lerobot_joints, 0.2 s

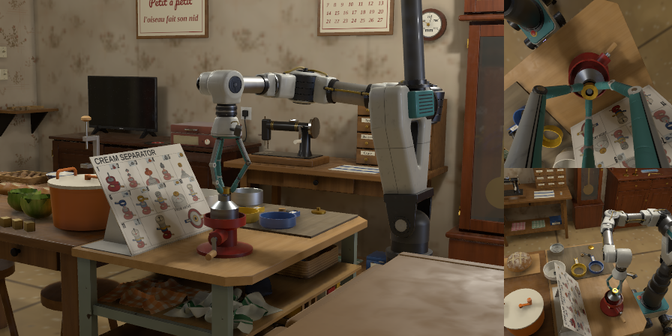R joints 101 3 -90 80 -84 91 -131, 482 162 181, 0 1 -100, 89 46 0, 27, tips 0 -16 198, 18 12 199, -18 12 199. Torso joints 290. Base. Camera -628 1770 526, 53 -83 -14, -84 -54 1
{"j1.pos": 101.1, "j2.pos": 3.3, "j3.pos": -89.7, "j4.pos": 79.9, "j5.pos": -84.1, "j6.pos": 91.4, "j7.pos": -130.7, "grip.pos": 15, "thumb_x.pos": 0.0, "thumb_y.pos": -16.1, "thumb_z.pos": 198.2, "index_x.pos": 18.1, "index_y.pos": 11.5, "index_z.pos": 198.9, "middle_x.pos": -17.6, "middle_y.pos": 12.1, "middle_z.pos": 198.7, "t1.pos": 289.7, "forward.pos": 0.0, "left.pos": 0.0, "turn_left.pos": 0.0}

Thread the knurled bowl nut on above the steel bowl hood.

{"j1.pos": 101.8, "j2.pos": 3.0, "j3.pos": -90.8, "j4.pos": 79.8, "j5.pos": -83.5, "j6.pos": 90.7, "j7.pos": -96.3, "grip.pos": 7, "thumb_x.pos": 0.0, "thumb_y.pos": 1.4, "thumb_z.pos": 192.7, "index_x.pos": -10.4, "index_y.pos": -1.9, "index_z.pos": 187.4, "middle_x.pos": 9.4, "middle_y.pos": -3.3, "middle_z.pos": 187.2, "t1.pos": 289.4, "forward.pos": 0.0, "left.pos": 0.1, "turn_left.pos": 0.0}
